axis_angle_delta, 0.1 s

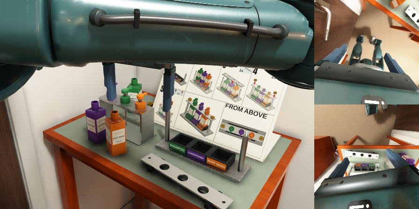R 341 -239 1035, 0 0 -100, 0 100 0, 110. L 279 74 1137, 0 0 -100, 0 -100 0, 110. Base. Camera -108 -475 1257, 83 36 -42, 41 -91 1

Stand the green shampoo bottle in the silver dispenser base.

stay
